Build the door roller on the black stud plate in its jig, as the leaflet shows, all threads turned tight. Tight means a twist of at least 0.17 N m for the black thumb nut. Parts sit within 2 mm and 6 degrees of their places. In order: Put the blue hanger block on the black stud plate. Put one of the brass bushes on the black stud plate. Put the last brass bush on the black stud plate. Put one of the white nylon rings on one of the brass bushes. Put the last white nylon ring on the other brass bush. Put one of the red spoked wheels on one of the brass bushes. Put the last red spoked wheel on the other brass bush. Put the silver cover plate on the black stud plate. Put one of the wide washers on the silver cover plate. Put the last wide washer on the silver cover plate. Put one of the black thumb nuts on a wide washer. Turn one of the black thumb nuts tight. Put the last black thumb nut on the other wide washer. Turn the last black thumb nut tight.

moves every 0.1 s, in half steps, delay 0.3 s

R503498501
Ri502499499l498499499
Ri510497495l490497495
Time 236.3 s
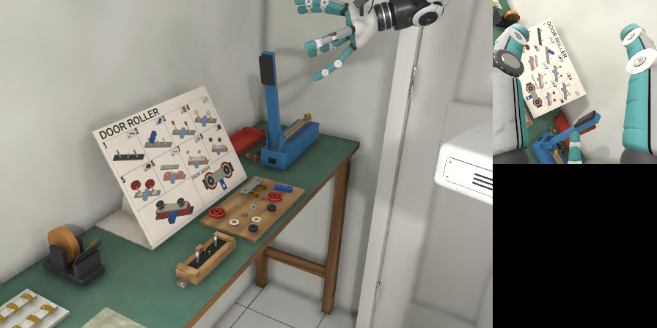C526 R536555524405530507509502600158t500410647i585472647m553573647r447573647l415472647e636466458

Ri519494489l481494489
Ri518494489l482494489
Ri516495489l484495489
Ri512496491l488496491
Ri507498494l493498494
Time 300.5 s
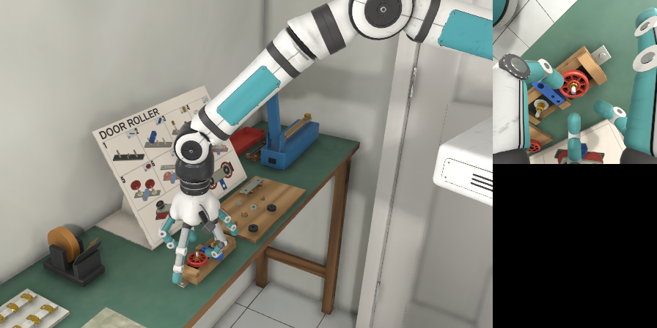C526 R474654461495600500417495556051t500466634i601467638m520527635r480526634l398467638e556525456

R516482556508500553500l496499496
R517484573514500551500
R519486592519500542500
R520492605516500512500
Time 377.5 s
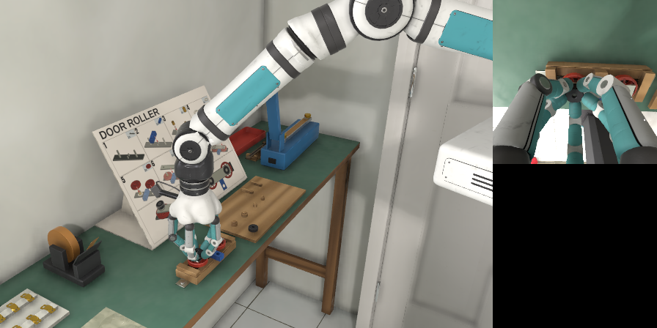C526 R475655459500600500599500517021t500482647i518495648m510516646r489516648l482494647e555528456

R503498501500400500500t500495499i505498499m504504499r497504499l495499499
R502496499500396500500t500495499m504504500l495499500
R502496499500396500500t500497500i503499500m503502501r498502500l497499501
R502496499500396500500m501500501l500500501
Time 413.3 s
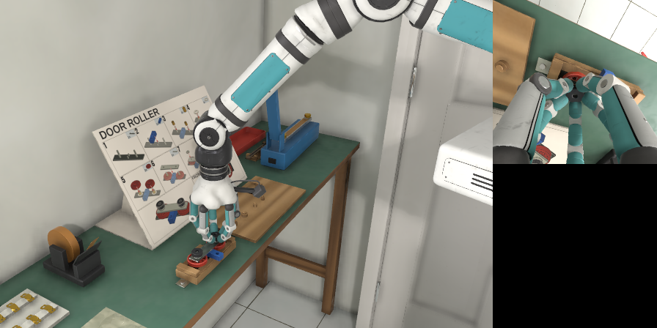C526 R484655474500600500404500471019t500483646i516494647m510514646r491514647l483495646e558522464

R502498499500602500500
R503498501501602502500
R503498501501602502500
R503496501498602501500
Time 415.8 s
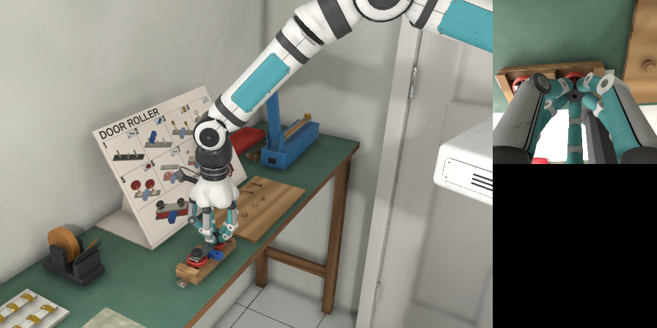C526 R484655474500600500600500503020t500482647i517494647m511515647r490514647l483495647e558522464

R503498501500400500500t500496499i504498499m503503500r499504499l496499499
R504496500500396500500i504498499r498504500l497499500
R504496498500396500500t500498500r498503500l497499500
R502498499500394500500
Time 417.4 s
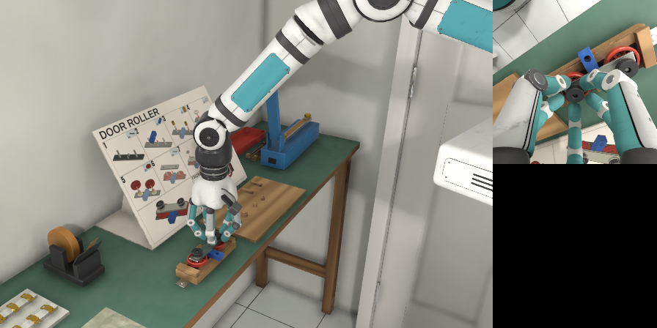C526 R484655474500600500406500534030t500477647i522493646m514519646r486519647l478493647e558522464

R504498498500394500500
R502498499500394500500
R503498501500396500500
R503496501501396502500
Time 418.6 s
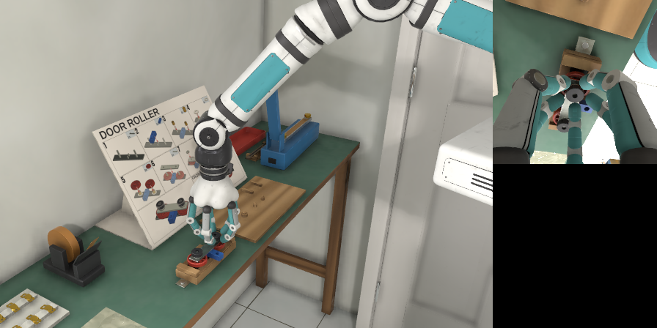C526 R484655474500600500543500410030t500477647i522493646m514519646r486519647l478493647e558522464

R502496499500448500500
R503496501500484500500
hold
hold
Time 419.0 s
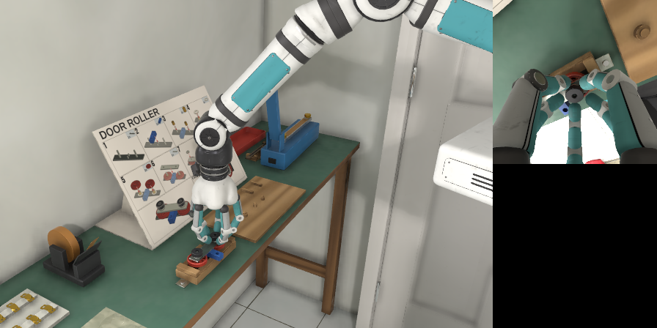C526 R484655474500600500595500468030t500477647i522493646m514519646r486519647l478493647e558522464

R502498499500504500500t500503500i499500500m499499500r501498500l502500500
R502498499500508500500t500505500i496501500m497497500r503496500l505501500
R504498498500514500500t500505500
R504498498500520500500t500505500i496501500m497497500r503496500l505502500
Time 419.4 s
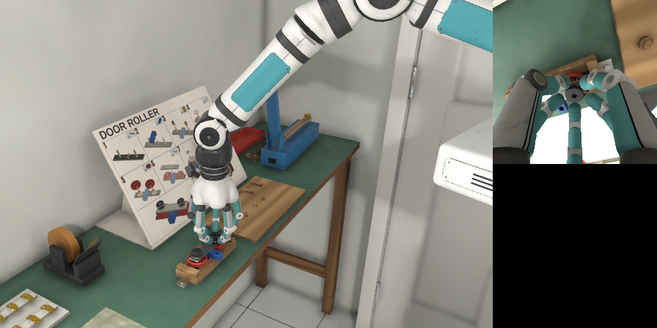C526 R484655474500600500595500470030t500478647i522493646m514519646r486519647l478493647e558522464

R503498501500534500500t500501500i496501500m497496500r503496500l505502500
R503498501500550500500t500500499i496501500m501500500r500499500l505502500
R504498500500574500500i496501500l501500499
R503498501500592500500t500505498i497501498m497497498r503495497l505501497
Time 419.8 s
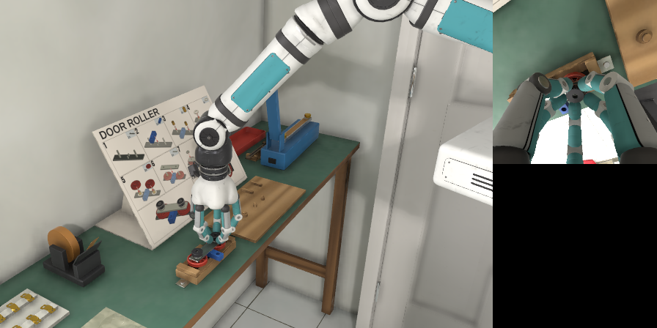C526 R484655474500600500592500461022t500482647i519494646m512516647r489516647l482494647e558522464

R502498499500600500500t500508497i493503496m493492496r506491495l510502495
R502498499500602500500t500511495i489505492m491488493r509487492l515504492
R504498498501602502500i489505493
R504498500501602502500l513503493
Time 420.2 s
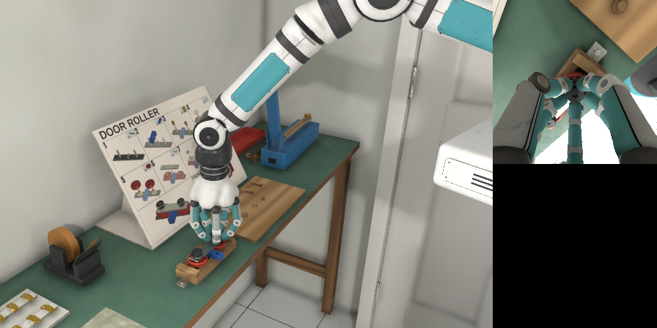C526 R484655474500600500552500415021t500483646i517494647m512515647r489515647l483495647e558522464

R502498499500602500500r507489493
R502498499498604501500
R502498499498602501500
R502498499500602500500
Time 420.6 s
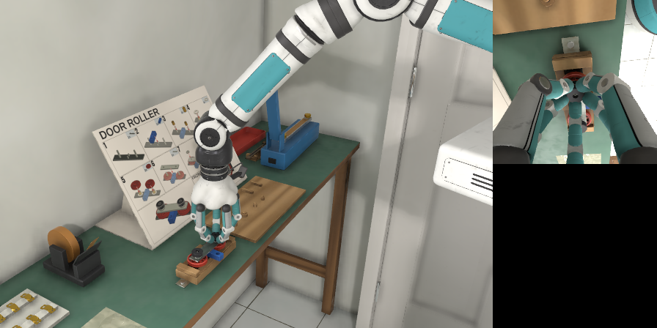C526 R484655474499600500488500401019t500483646i516493646m511514646r491514647l484496647e558522464

R502498499500602500500
R502498499500602500500
R502498499498602501500
R502498499498602501500i490506494r506488493l513501493
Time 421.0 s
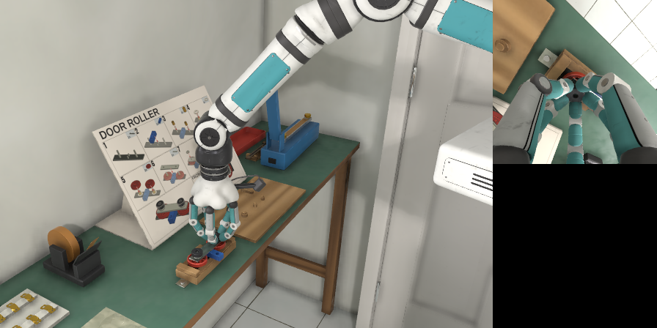C526 R484655474500600500422500437019t500483647i516493646m511514646r491514647l484496647e558522464

R502498499500604500500
R502498499500604500500
R502498499500602500500
R502498499500602500500
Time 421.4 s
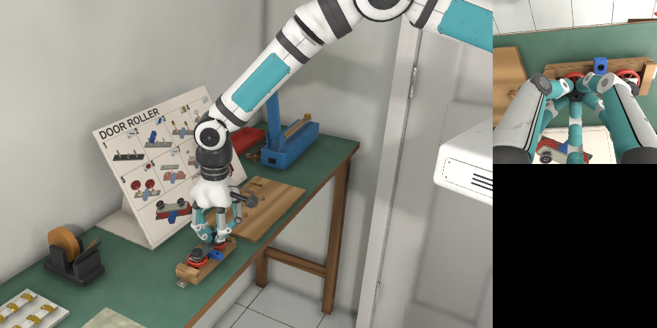C526 R484655474500600500402500519019t500483647i516493646m511514646r490514647l484496647e558522464

R502498499501602502500
R502498499501602502500t500510495i491505495m493489493
R503498501498602501500
R503498501498602501500
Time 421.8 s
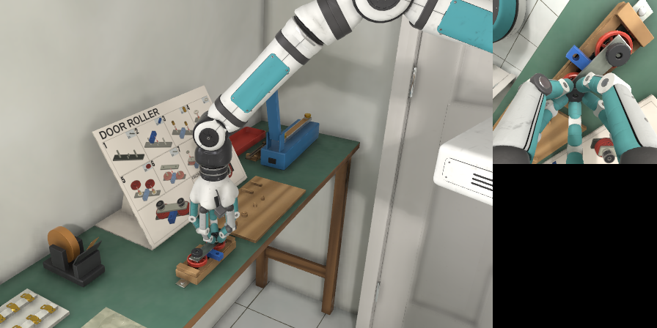C526 R484655474500600500443500582019t500483647i516494646m511514646r490514647l484495647e558522464

R503498501500602500500
R502498499500602500500
R502498499501602502500
R503498501501602502500
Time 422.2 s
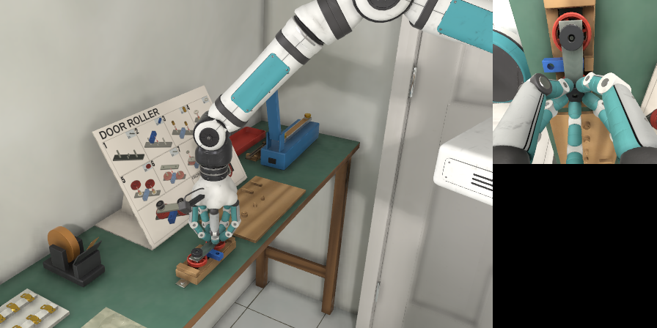C526 R484655474500600500516500599019t500483647i517494646m511514646r490514647l484495647e558522464

R503498501500602500500
R503498501500602500500
R503498501500602500500
R504498500500576500500
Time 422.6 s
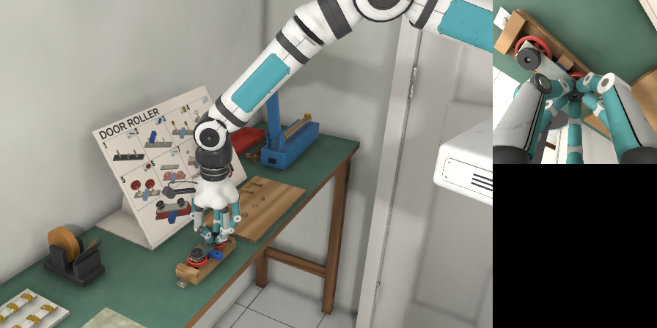C526 R484655474500600500574500568019t500483647i517494646m511514646r490514647l484495647e558522464

R504498500500536500500
Ri493504496m495490494r506491494l511503494
R502498499t500508496i495503498m496491496r505492496l509502496
Rm496492496r504493496
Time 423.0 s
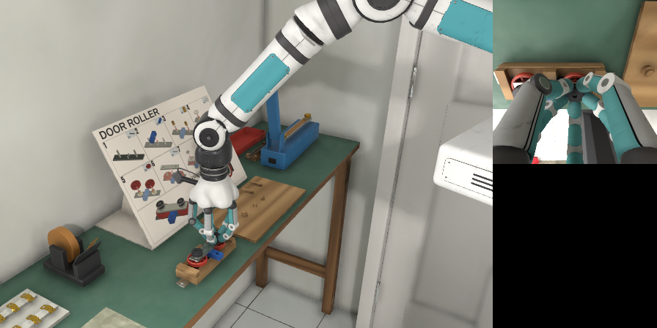C526 R484655474500600500600500502019t500483647i517494646m511514646r490514647l484495647e558522464

R502498499500496500500t500504498i497501499m498496498r502496498l504501498
R503498501500492500500t500499500i499500500m499500500r500499500l500499500
R503498501500484500500i500500499r499500500
R502498499500472500500t500499500i501500500m500500499l499500500
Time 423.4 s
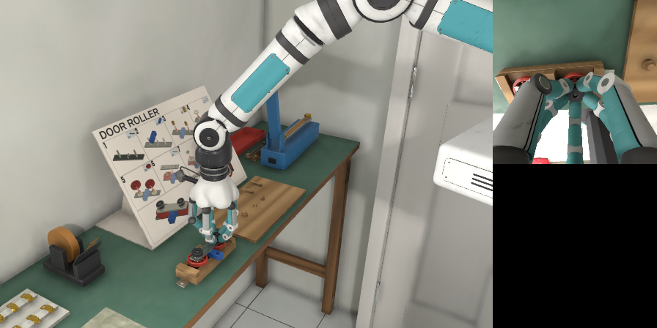C526 R484655474500600500600500501019t500483647i517494646m512514647r490514647l484495647e558522464

R502498499501448502500i501500499m501500499r500501499l499500499
R502498499501418502500t500499499i502499499m501501499r500502499
R503498501500400500500t500496499i504498499m503503499r498504499l496499499
R503498501500396500500t500496500m502503500r498504500l497499500
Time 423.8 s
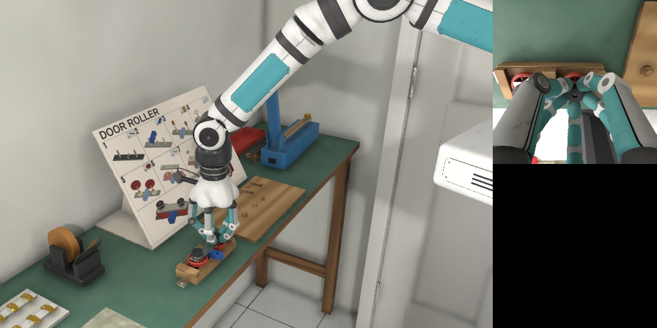C526 R484655474500600500598500518022t500481647i518493646m512516647r488515647l482495647e558522464

R503496501500396500500i502499500l497499500
R504496498500396500500i500501501m500501501r499501501
R504496498500396500500i500501501l499499500
R502498499500394500500
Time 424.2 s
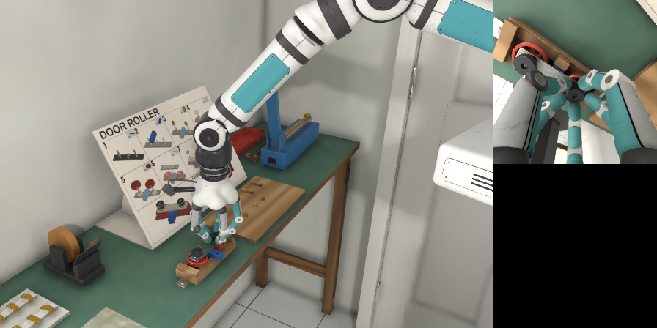C526 R484655474500600500561500579029t500478646i521492645m514518646r487518646l479494646e558522464

R503496501500394500500
R503498501500396500500
R503496501500396500500
R502498499500396500500
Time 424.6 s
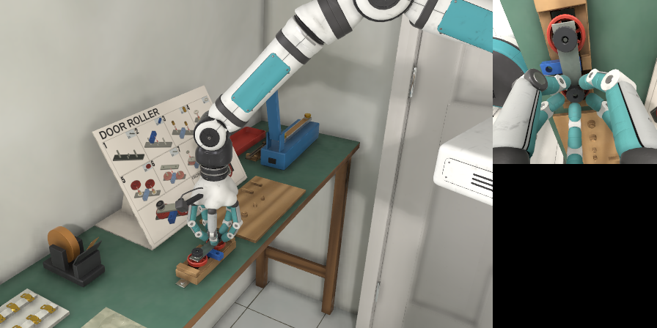C526 R484655474500600500496500600031t500477647i522493646m514519647r486519647l478493646e558522464

R502496499500396500500
R502498499500394500500
R503496501500394500500
R504498500500396500500
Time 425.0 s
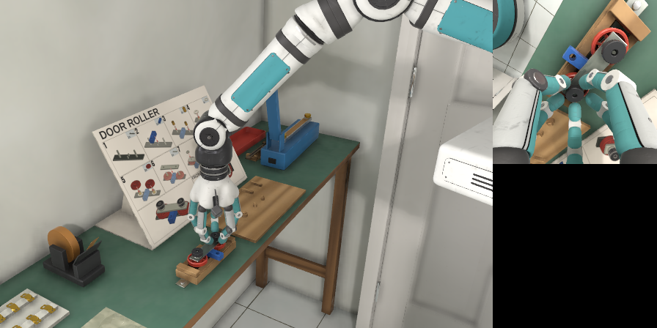C526 R484655474500600500420500560030t500477647i522493646m514519647r486519647l478493646e558522464

R504496498500396500500
R502496499500396500500
R502496499501396502500
R503498501501394502500
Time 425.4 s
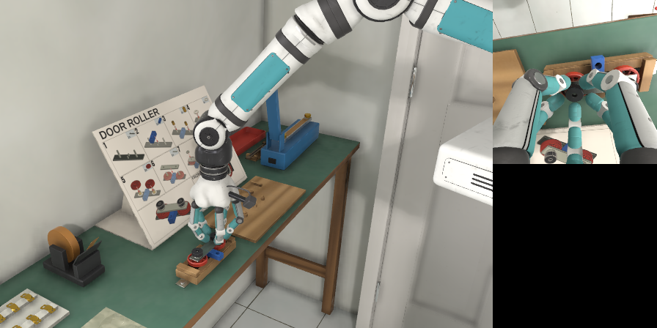C526 R484655474500600500400500495030t500477647i522493646m514519647r486519647l478493646e558522464

R503498501500394500500
R503498501500396500500
R502498499500396500500
R504496498502396499500
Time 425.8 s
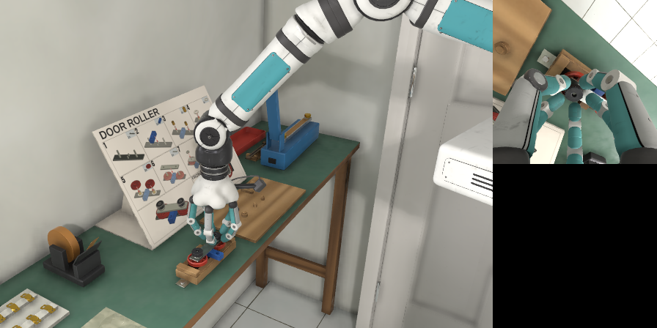C526 R484655474500600500441500419030t500477647i522493646m514519647r486519647l478493646e558522464

R504496498501396502500
R503496501501394502500
R503496501500394500500
R502498499500396500500
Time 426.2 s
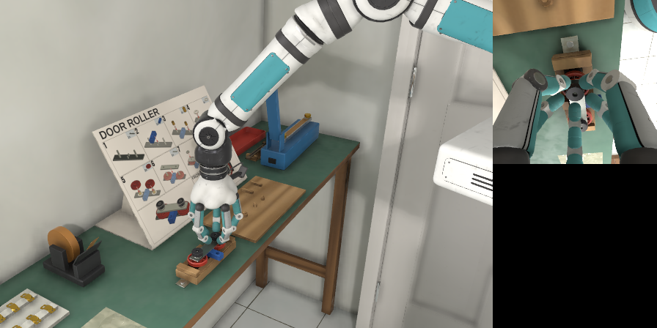C526 R484655474500600500505500400030t500477647i522493646m514519647r486519647l478493646e558522464

R502498499500396500500
R503496501500408500500
R503496501500448500500
hold
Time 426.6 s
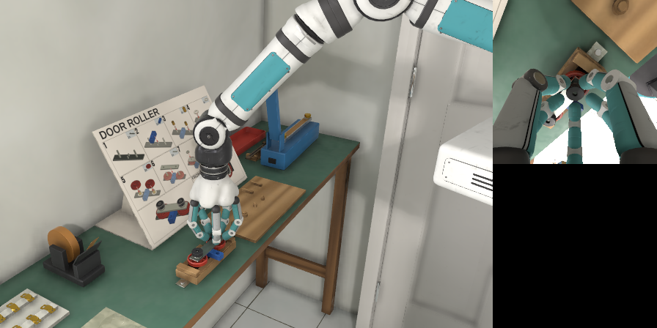C526 R484655474500600500581500441030t500477647i522493646m514519647r486519647l478493646e558522464

R504498498501498502500
hold
hold
R503498501500504500500t500503500i498501500m498498500r502497499l502501500
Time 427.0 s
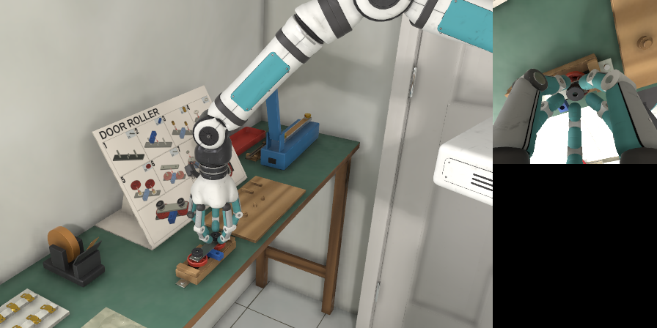C526 R484655474500600500596500471030t500477647i522493646m514519647r486519647l478493646e558522464

R503498501500508500500t500505500i496502500m497496500r504495499l504501500
R503498501500514500500t500505500i496502500m497496500
R502496499500520500500t500505500i495501500m497495500r503496500l505501500
R502498499500534500500t500501500i495501500m497495500r503496500l505502500
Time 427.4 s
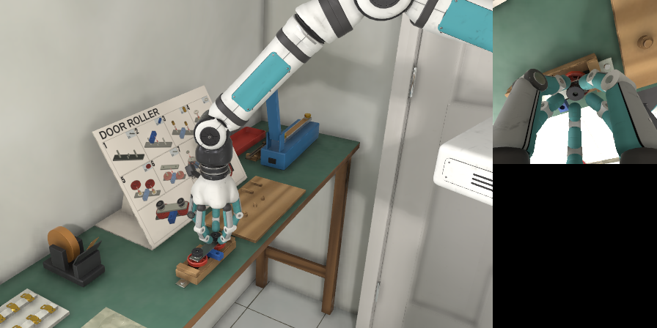C526 R484655474500600500595500469028t500479647i521493646m513518647r487518647l479493646e558522464

R502498499500552500500t500500499i499500500m499499499r499500500
R504498500498574501500t500503499i498501499m497497498r501498499l502501499
R503500501498592501500t500508496i492504495m493493494r504493495l508502495
R502500499500600500500t500512495i486506492m490487492r509487492l514503492
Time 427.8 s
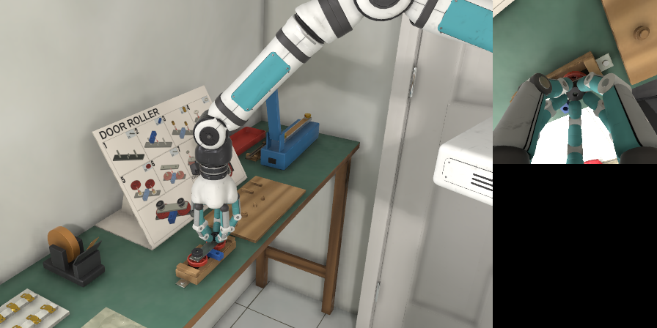C526 R484654474500600500589500454021t500482648i518494647m512515648r490515647l483494647e558522464

R502498499500602500500t500513493i483507489m488484489r511485489l517504489
R504498498500604500500m489485490r510486491l516503491
R504500498500604500500t500509495i489506493m491489492r506491494l510502494
R503504501500602500500i490505495m493491494r505492495l508503495
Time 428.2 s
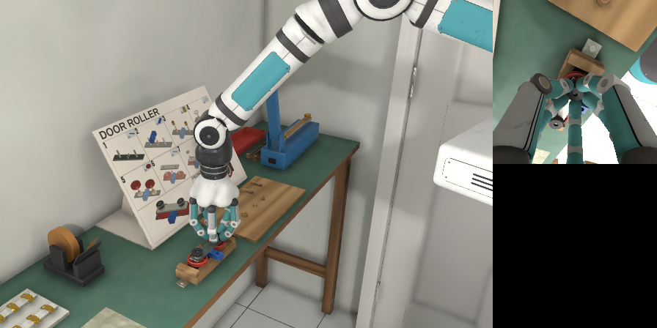C526 R484655474500600500544500410018t500483646i516494646m511514647r490514646l484495646e558522464

R504504500500602500500i489505494r506491494l510504494
R504504498500604500500t500506497i488506493m492489493r507490494l511504494
R504504498498604501500t500507496i487506492m491489492r508489493l512504493
R504504498498602501500
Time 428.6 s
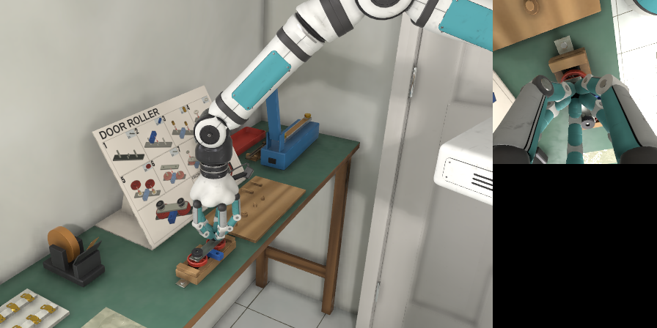C526 R484654474499600500460500409010t500488644i514494645m508511645r493511645l487496644e558521464

R504506498499602498500
R504506498499602498500
R504506498498604501500
R504506498498604501500
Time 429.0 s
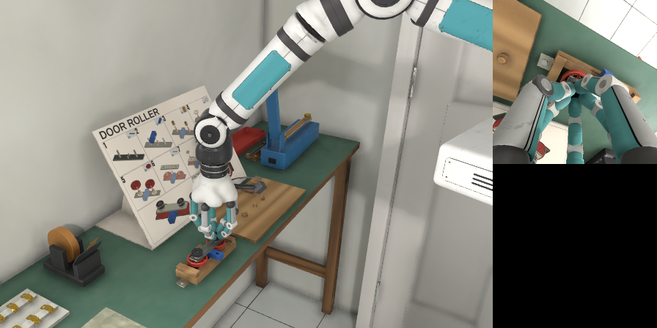C526 R484654474499600500407499463010t500488644i514494645m508511645r493510645l487495645e558522464

R504506498500602500500
R504506498500602500500
R503506497498604501500
R503506497498604501500
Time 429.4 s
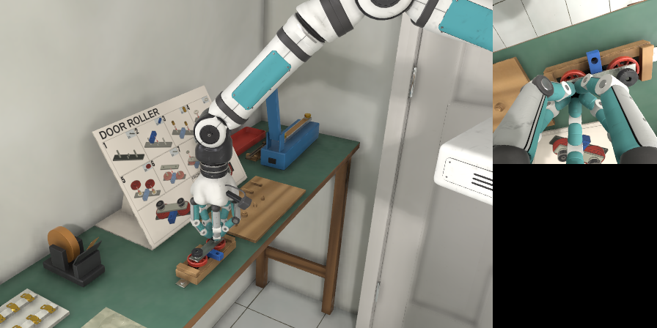C526 R484654475500600500404500530010t500488644i514494645m508510645r493511645l487495645e558522464

R501506497498604501500
R501506497500604500500
R502506499500604500500
R502506499501598502500
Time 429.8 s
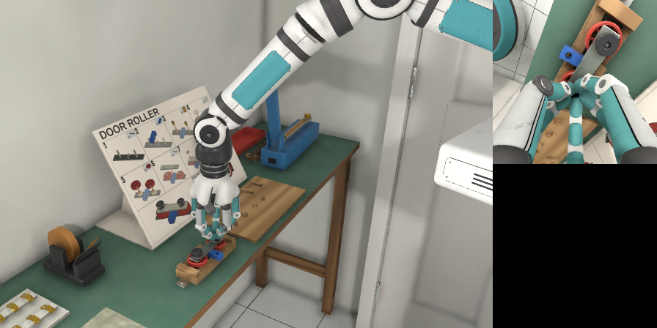C526 R484654475500600500452500588010t500488644i513493645m509510645r494511645l487496645e558522464

R502506499501566502500
hold
hold
hold
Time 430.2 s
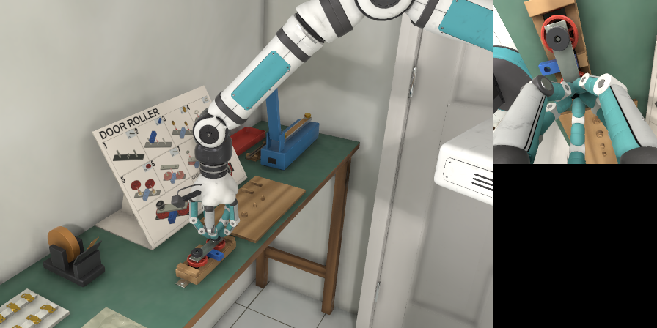C526 R484654474500600500531500595011t500488644i512491645m512508645r497514645l485502645e558522464

R502506499498544501500
R502506499498586501500
R502506499500604500500
R504506498500608500500
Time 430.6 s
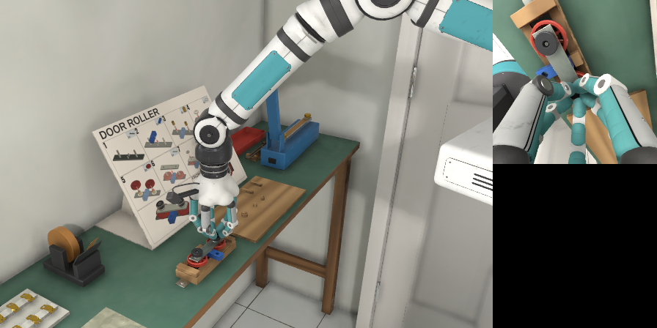C526 R484654474500600500539500592011t500488644i512492645m512508645r498514645l485502645e558522464

R504506498500608500500
R504506498500602500500
R504506498500564500500
R503506497499524498500
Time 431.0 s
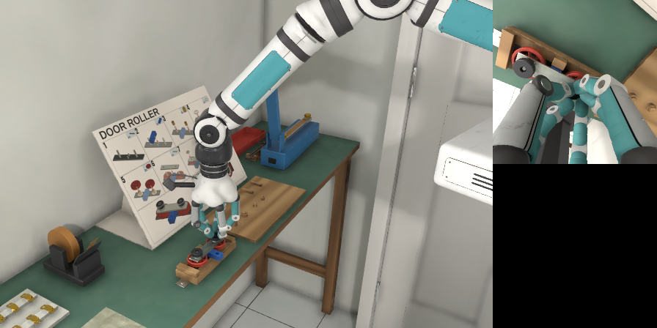C526 R484654474499600500592501539012t500488644i512493644m513505645r502515644l485508643e558521464

hold
hold
R505506496500498500500i489507493m488494493r497488495l511490496
R505506496500496500500t500500499i497504497m493500497r493494498l504489499
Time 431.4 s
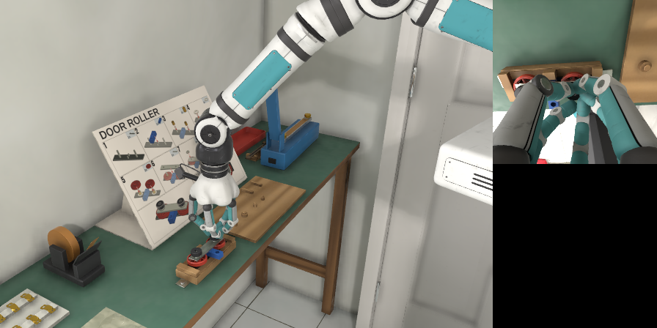C526 R484654475499600500600501502011t500488644i511492644m513505644r505514643l488510642e558521464

R505506496499494498500t500485502i513499501m503514501r483507502l489485503
R503506497499492498500t500481502i523496502m510523503r477517504l478481505
R501504497499492498500t500477503i525495503m511524503r478520504l475482505
R502494499500494500500t500483502i517496502m508517502r485513503l482489503
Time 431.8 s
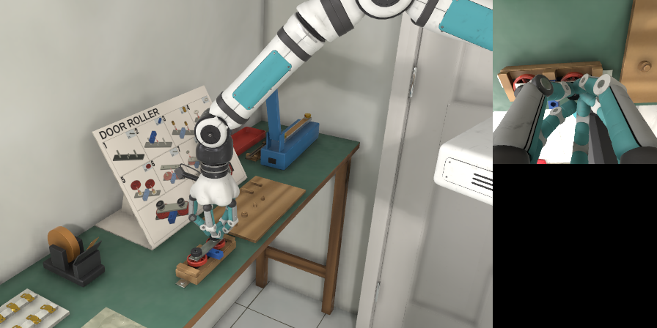C526 R484654475499600500600501504012t500487644i512492644m513505644r504514642l487510642e558521464

R504474500501502502500t500491501r492505501l492494501
R506456499501504506500t500497500i502500500m501503500l498497500
R512446497503490521500
R517444494507474536500
